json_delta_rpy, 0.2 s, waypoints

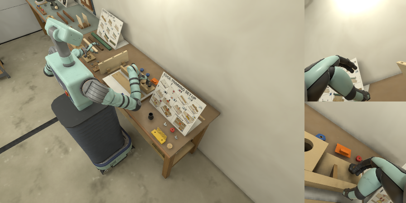R 468 -89 101, -9 7 -99, 89 -44 -11, 44, tips 13 12 104, 20 68 105, 5 69 105. L 391 492 172, 77 -20 -61, -64 -30 -71, 60, tips 12 -3 104, 18 -76 105, 4 -76 105. Base. Camera -147 -907 1182, 40 46 -80, 75 -66 0

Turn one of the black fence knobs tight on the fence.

{"right": {"position": {"x": 10.9, "y": -5.4, "z": -0.3}, "rotation": {"roll": 0.3, "pitch": -1.2, "yaw": 17.0}, "grip": 0.59, "thumb": {"thumb_x": -0.2, "thumb_y": -2.5, "thumb_z": 0.1}, "index": {"index_x": 0.0, "index_y": 1.2, "index_z": 0.1}, "middle": {"middle_x": 0.0, "middle_y": 1.2, "middle_z": 0.2}}, "left": {"position": {"x": 0.3, "y": -0.3, "z": -0.1}, "rotation": {"roll": 0.3, "pitch": 0.4, "yaw": -0.1}, "thumb": {"thumb_x": 0.2, "thumb_y": 0.5, "thumb_z": -0.2}, "index": {"index_x": 0.0, "index_y": -0.3, "index_z": 0.2}, "middle": {"middle_x": -0.1, "middle_y": -0.7, "middle_z": 0.0}}, "base": {"forward": 0.3, "left": 0.2, "turn_left": 0.1}}
